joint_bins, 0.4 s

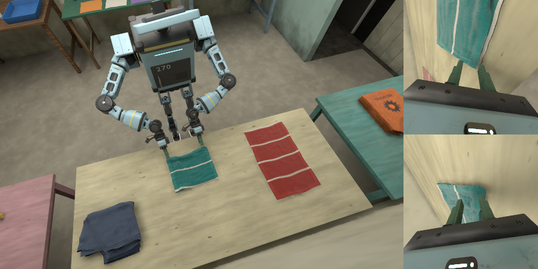R joints 79 39 -98 96 -152 54 -13, 565 -192 861, 63 5 -77, -77 -6 -64, 35. L joints 72 16 -90 87 22 -75 -5, 550 46 864, 64 4 -77, -77 -4 -64, 36. Torso joints 503. Base. Camera 1137 -94 2000, -49 12 -86, 31 95 -4

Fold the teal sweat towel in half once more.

146 133 132 146 178 156 110 91 140 134 142 143 171 110 105 90 128 128 128 128
